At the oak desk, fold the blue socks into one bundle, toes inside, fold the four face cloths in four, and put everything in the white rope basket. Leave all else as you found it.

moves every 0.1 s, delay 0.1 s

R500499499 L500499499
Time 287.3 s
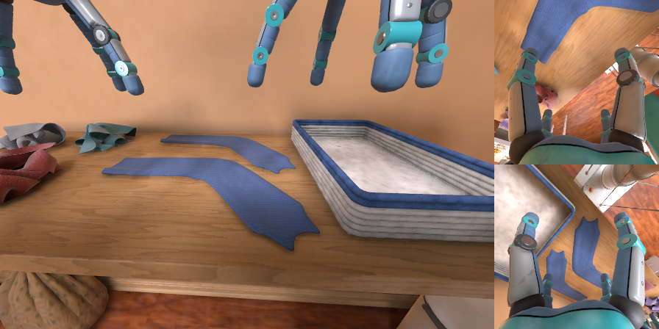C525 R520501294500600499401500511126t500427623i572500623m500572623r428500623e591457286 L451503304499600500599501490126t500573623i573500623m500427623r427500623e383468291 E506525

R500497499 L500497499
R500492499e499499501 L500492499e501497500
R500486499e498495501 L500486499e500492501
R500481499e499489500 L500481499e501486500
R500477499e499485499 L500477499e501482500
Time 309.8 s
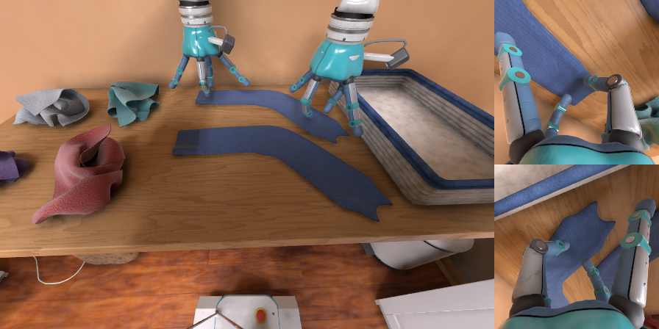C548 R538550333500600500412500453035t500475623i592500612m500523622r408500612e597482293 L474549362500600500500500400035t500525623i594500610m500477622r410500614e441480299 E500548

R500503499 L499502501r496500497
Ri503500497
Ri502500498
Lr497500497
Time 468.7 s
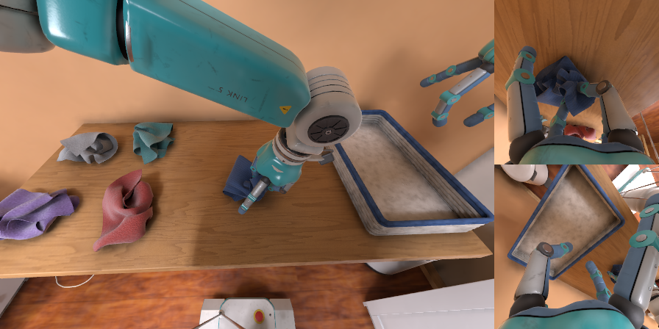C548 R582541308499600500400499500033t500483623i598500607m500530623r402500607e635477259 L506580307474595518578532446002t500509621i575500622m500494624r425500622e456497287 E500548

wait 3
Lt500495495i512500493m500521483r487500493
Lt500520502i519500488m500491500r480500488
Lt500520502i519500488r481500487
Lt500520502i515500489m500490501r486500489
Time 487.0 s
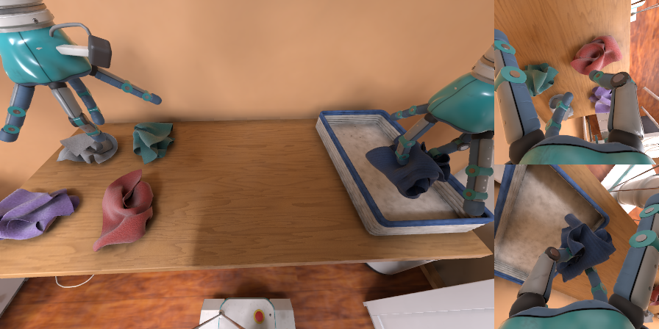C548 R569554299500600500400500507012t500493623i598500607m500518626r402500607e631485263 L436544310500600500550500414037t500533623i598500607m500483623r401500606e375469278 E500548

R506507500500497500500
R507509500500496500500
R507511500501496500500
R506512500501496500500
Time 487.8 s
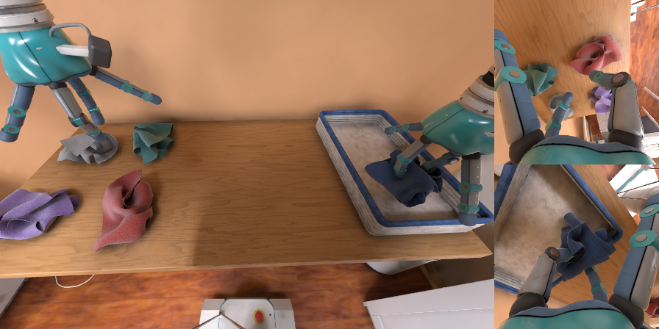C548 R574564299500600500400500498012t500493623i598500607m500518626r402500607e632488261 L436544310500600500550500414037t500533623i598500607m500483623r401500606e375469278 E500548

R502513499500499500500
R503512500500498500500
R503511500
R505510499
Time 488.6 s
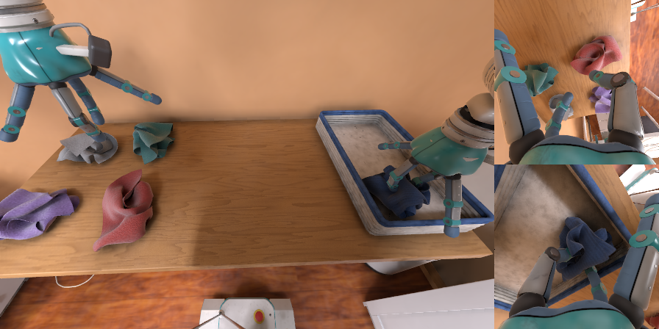C548 R578575299500600500400500496012t500493623i598500607m500518626r402500607e631493259 L436544310500600500550500414037t500533623i598500607m500483623r401500606e375469278 E500548

R513508500
R512508500
R511508499
R510508499
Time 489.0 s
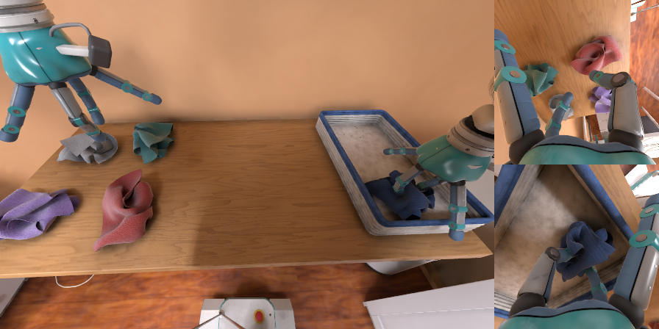C548 R583579299499600500400499496012t500493623i598500607m500518626r402500607e633493257 L436544310500600500550500414037t500533623i598500607m500483623r401500606e375469278 E500548

R508507499
R506505499
R506505499500500499500
hold
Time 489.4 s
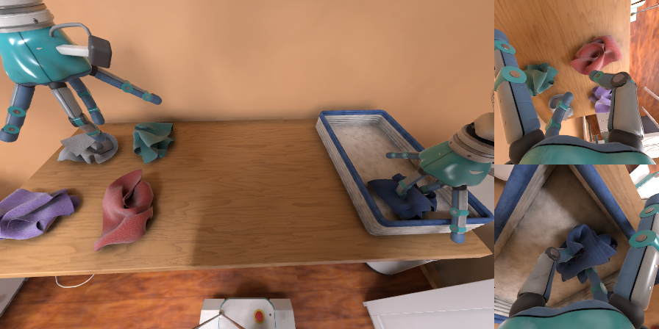C548 R587582299499600500400499496012t500493623i598500607m500518625r402500607e633493256 L436544310500600500550500414037t500533623i598500607m500483623r401500606e376469278 E500548

hold
hold
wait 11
R502500499
R501497499
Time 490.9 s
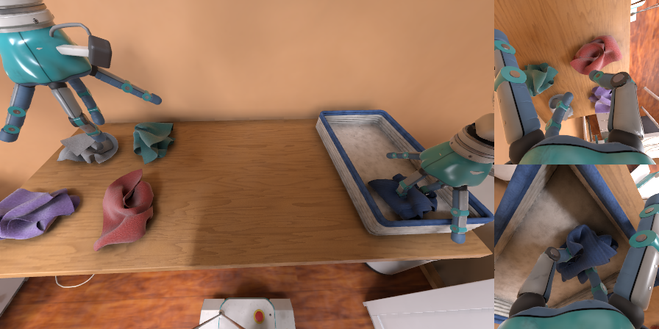C548 R587582300499600500400499496012t500493623i598500607m500519625r402500607e634493255 L436544310500600500550500414037t500533623i598500607m500483623r401500606e376469278 E500548

R500498499
hold
hold
hold
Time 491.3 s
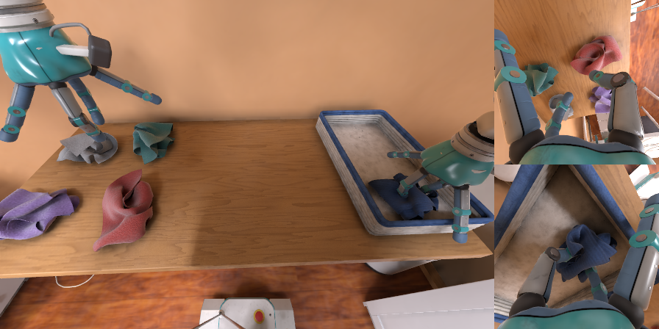C548 R587581299499600500400499496012t500493623i598500607m500518625r402500607e633493255 L436544310500600500550500414037t500533623i598500607m500483623r401500606e376469278 E500548

hold
Rt500487500m500509499
Rt500485500
Rt500483500m500509499
Rt500479501m500511499
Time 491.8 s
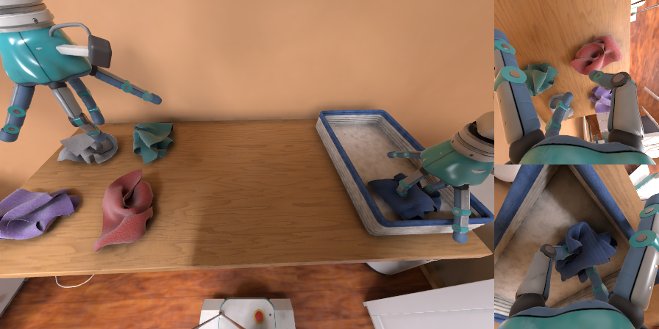C548 R587581299500600500400500496025t500484623i598500607m500522624r402500607e633493255 L436544310500600500550500414037t500533623i598500607m500483623r401500606e376469278 E500548

Rm500512499
Rm500513499
hold
Rm500506500
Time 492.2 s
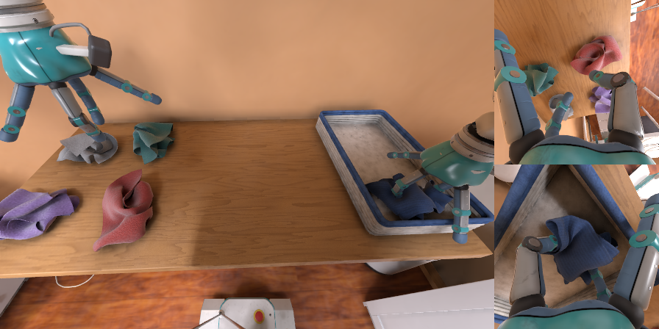C548 R587581299500600500400500496056t500464624i598500607m500534623r402500607e633493255 L436544310500600500550500414037t500533623i598500607m500483623r401500606e376469278 E500548

hold
hold
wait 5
R500495499
R500489499
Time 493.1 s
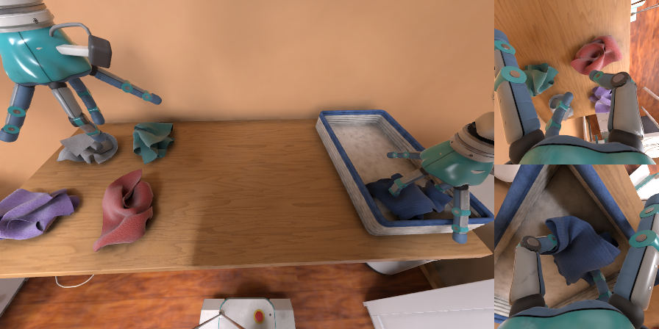C548 R587581299500600500400500496063t500463624i598500607m500539623r402500607e633493255 L436544310500600500550500414037t500533623i598500607m500483623r401500606e375469278 E500548

R500482500
R500477500
R500475500500499500500
R499475500
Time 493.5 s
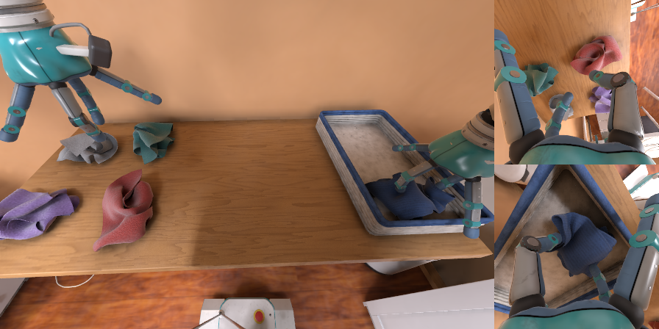C548 R587574299500600500400500496063t500463624i598500607m500539623r402500607e635489255 L436544310500600500550500414037t500533623i598500607m500483623r401500606e375469278 E500548

R497475502500498500500
R494477504500497500500
R493482504500497500500
R495488502500498500500
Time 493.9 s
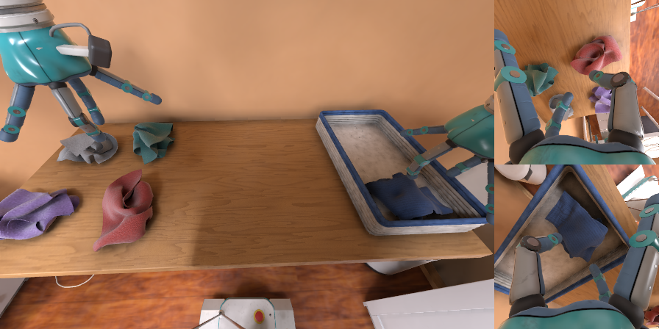C548 R585564301500600500400500493063t500463624i598500607m500539623r402500607e636484256 L436544310500600500550500414037t500533623i598500607m500483623r401500606e375469278 E500548

R497494501
hold
hold
hold
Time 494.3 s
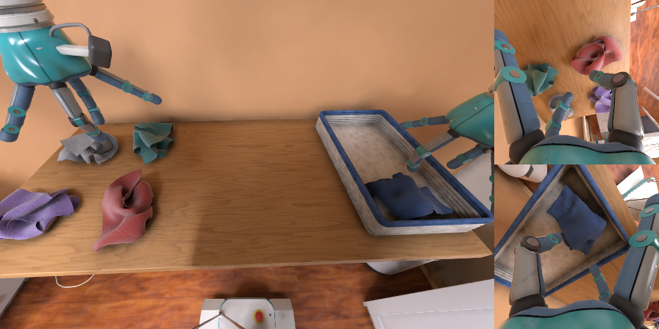C548 R584561302500600500400500491063t500463624i598500607m500539623r402500607e635483257 L436544310500600500550500414037t500533623i598500607m500483623r401500606e375469278 E500548

hold
R499496499500499500500 L499503499500498500500
R497491499500498500500 L498507499501495500500
R495486500500497500500 L498514499501490500500
R493482501500496500500 L497519499500487500500
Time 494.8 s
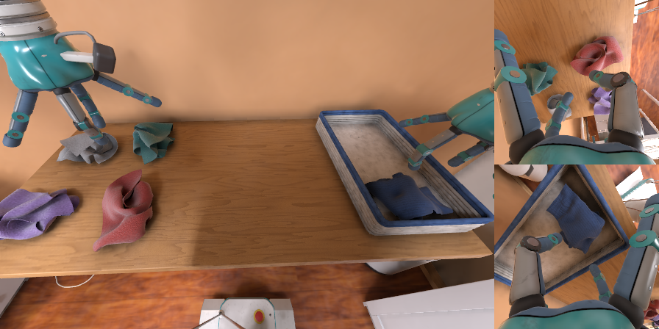C548 R583559302500600500401500489063t500463624i598500607m500539623r402500607e635483257 L436546310500600500555500417037t500533623i598500607m500483623r401500606e375470278 E500548

R492480502500496500500 L497521500500486500500
R491480501500496500500 L497521500500485500500
R491481501500494499500 L498521500500485500500
R490481501500492500500 L498521500500486500500
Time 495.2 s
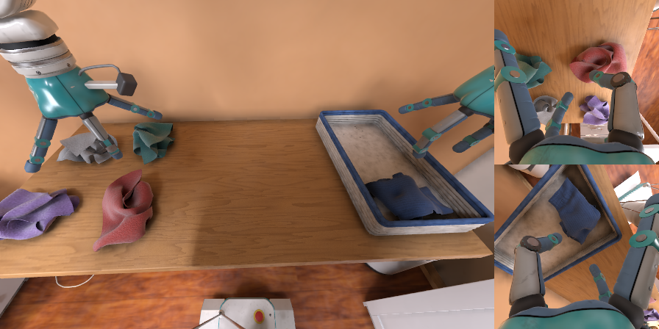C548 R579551302500600500402500483063t500463624i598500607m500539623r402500607e635480259 L434556310500600500572500431037t500533623i598500607m500483623r401500606e376476278 E500548

R489481502500490500500 L498521500500486499500
R489483502500490500500 L498521500501487499500
R491486502500492500500 L499516499500490500500
R494491500500494500500 L500509499500494500500
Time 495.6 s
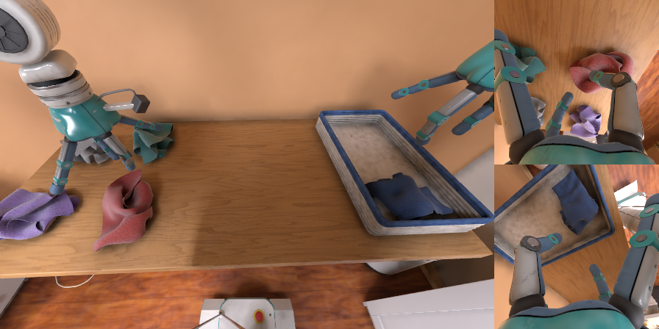C548 R574544304500600500405500468063t500463624i598500607m500539623r402500607e633477263 L434566310500600500585500448037t500533623i598500607m500483623r401500606e377483277 E500548

R497495500e498494504 L500504500500497500500
Re499496502
hold
hold
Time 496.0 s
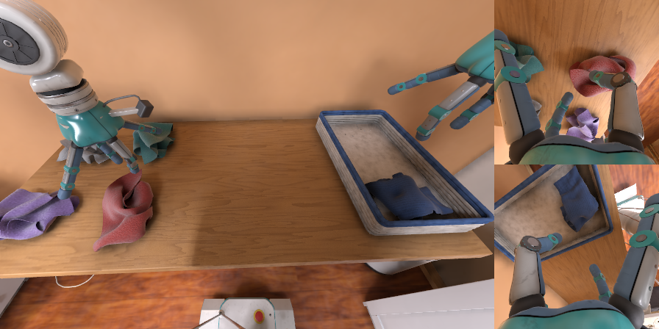C548 R574543304500600500406500465063t500463624i598500607m500539623r402500607e632475264 L434568310500600500587500450037t500533623i598500607m500483623r401500606e377484277 E500548

Lt500498500m500490500
Lm500489500
Lm500488500
Lm500491500
hold
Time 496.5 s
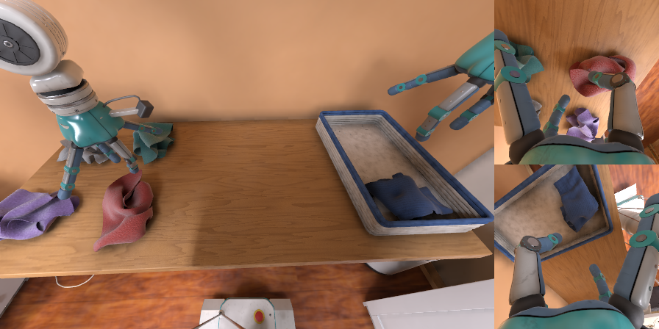C548 R574543304500600500406500465063t500463624i598500607m500539623r402500607e632476264 L434568310500600500586500450044t500531623i598500607m500474623r401500606e377484277 E500548

hold
hold
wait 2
L500501498500499500500
L500504497
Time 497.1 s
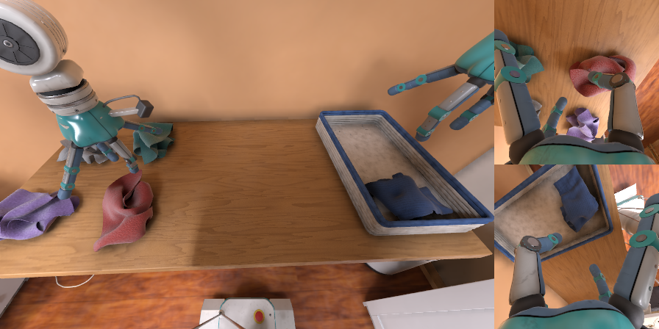C548 R574543304500600500406500465063t500463624i598500607m500539623r402500607e632476264 L434568310500600500587500450049t500531623i598500607m500469623r401500606e377484277 E500548

L501509497500499500500
L501512497500498500500
L501513497500498500500
L500513498501498500500
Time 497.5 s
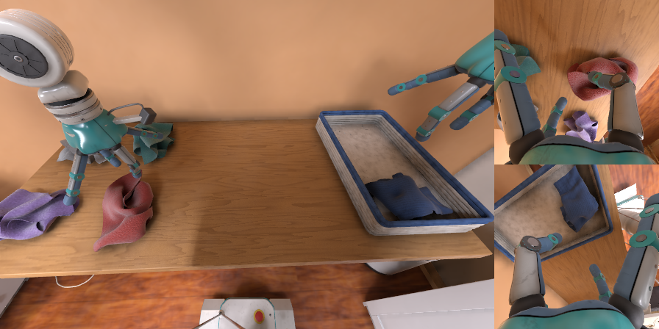C548 R574543304500600500406500465063t500463624i598500607m500539623r402500607e632476264 L434572309500600500588500452049t500531623i598500607m500469623r401500606e378487277 E500548

L500513499
L500513499
L500510499
L500506499
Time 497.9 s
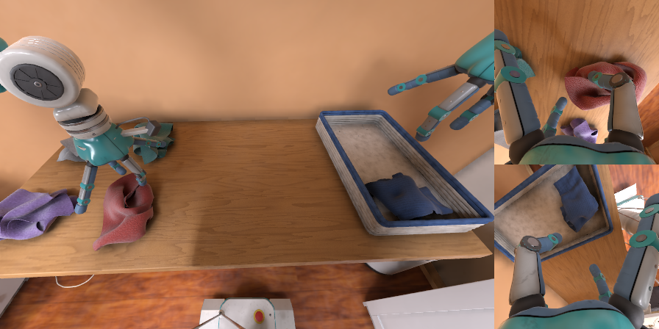C548 R574543304500600500406500465063t500463624i598500607m500539623r402500607e632476264 L434578309500600501588500453049t500531623i598500607m500469623r401500606e379490276 E500548

hold
hold
hold
hold
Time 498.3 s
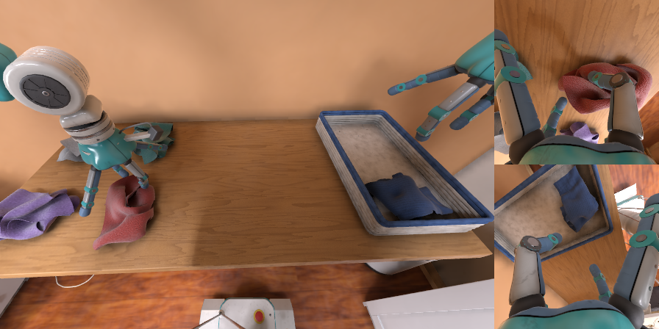C548 R574543304500600500406500465063t500463624i598500607m500539623r402500607e632476264 L434580309500600501588500453049t500531623i598500607m500469623r401500606e380492276 E500548

hold
Lt500483500m500509502
Lt500482500m500511501
Lt500481499m500512500
Lt500478494m500514498
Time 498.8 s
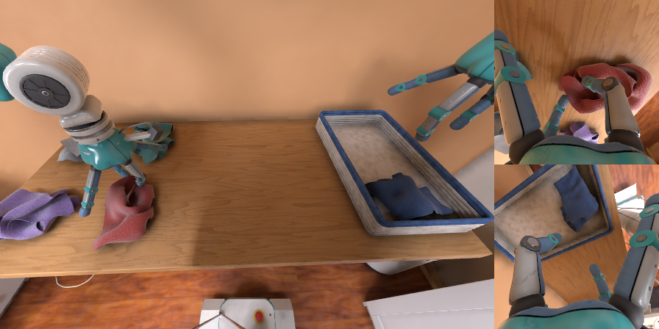C548 R574543304500600500406500465063t500463624i598500607m500539623r402500607e632476264 L434580309500600501588500453028t500517624i598500607m500476624r401500606e380492276 E500548

Lm500515496
Lm500515495
Lm500515495
Lm500515494
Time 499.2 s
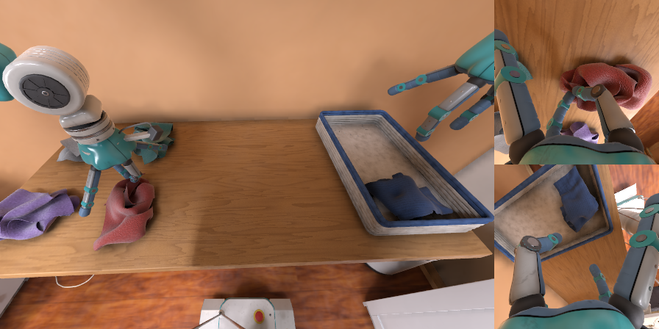C548 R574543304500600500406500465063t500463624i598500607m500539623r402500607e632476264 L434580309500600501588500453000t500501619i598500607m500487622r401500606e380492276 E500548

hold
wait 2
L501496499
L501493499
L502489499
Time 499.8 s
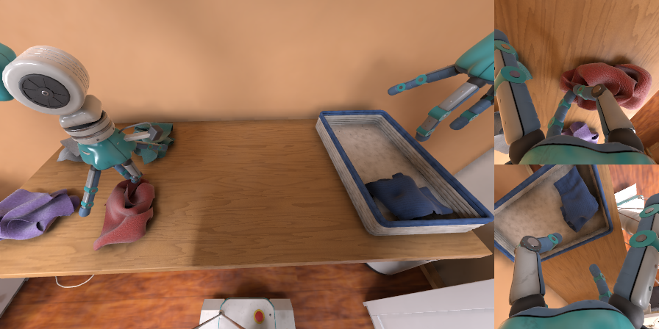C548 R574543304500600500406500465063t500463624i598500607m500539623r402500607e632476264 L434580309500600501588500453000t500502620i598500607m500489623r401500606e380491276 E500548

L503485498
L503483498500499500500
L503483498
L504484498500498500500
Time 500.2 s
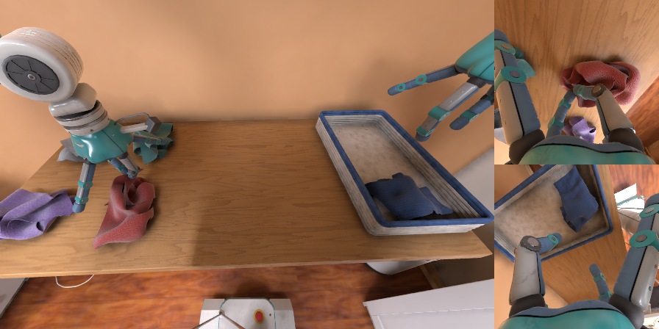C548 R574543304500600500406500465063t500463624i598500607m500539623r402500607e632476264 L435574309500600501589500454000t500502620i598500607m500489623r401500606e379489277 E500548

L505483498e500489504
L505483497499498500500
L505485497499497500500
L504488498500498500500
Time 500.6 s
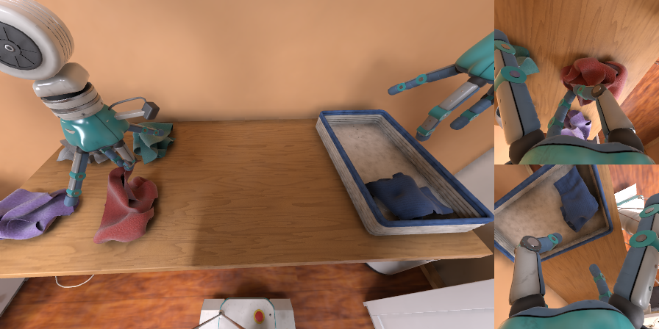C548 R574543304500600500406500465063t500463624i598500607m500539623r402500607e632476264 L437567308500600500590500456000t500502620i598500607m500489623r401500606e378484278 E500548

L502492499
L502495499
hold
hold
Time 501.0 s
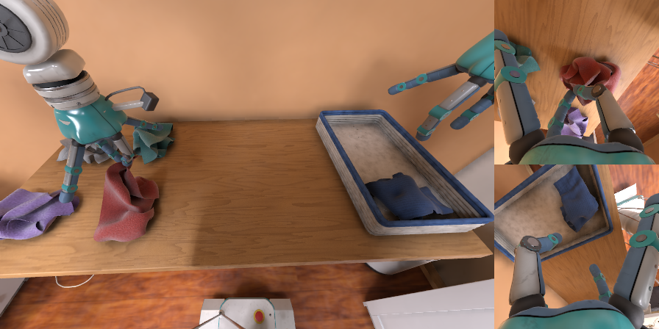C548 R574543304500600500406500465063t500463624i598500607m500539623r402500607e632476264 L438564308500600500591500458000t500502620i598500607m500489623r401500606e378483278 E500548

hold
L501494499500497500500
L502489499500494500500
L504483500500491500500
